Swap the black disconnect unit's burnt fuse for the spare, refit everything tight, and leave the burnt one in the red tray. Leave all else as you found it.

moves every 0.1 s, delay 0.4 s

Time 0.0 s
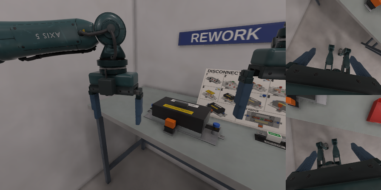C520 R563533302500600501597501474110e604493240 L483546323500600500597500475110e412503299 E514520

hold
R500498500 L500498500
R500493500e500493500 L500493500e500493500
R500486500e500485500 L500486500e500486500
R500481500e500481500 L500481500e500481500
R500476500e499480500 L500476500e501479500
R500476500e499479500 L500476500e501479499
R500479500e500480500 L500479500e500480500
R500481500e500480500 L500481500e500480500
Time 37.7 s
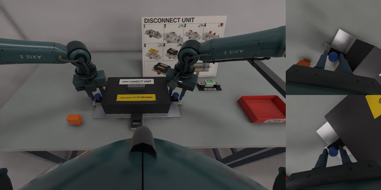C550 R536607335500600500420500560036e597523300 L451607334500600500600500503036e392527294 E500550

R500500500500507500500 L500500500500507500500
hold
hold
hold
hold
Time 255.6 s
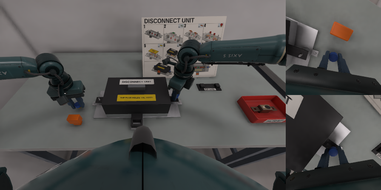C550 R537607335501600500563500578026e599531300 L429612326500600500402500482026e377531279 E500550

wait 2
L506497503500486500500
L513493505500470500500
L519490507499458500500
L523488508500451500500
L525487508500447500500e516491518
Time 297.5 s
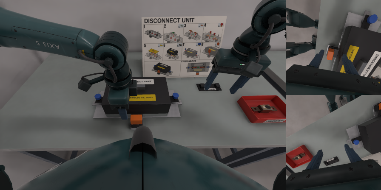C550 R563576318500600500402500522070e623521272 L482588307501600500499500600063e408518303 E500550

L445488508e467509460
L445490508e472510461
L448492507
L453494507
L464496506
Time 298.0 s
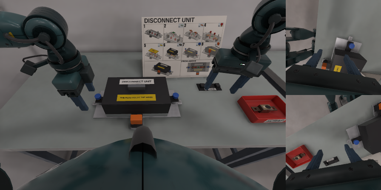C550 R563575318500600500402500522070e623521272 L452580312501600500500500600070e382520282 E500550

L477498504
L490499502
hold
hold
hold
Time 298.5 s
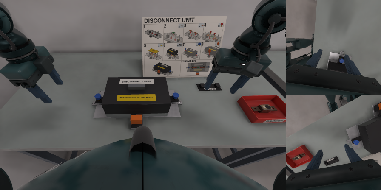C550 R563575318500600500402500522070e623521272 L427576316501600500500500600070e371526265 E500550

hold
hold
hold
hold
hold
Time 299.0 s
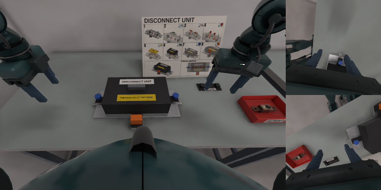C550 R563575318500600500402500522070e623521272 L424575316500600500500500600070e370527264 E500550

hold
hold
hold
hold
hold
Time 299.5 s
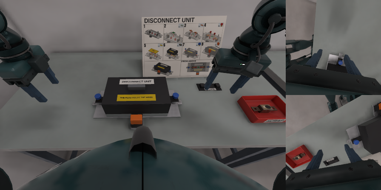C550 R563575318500600500402500522070e623521272 L424575316500600500500500600070e370527264 E500550

done
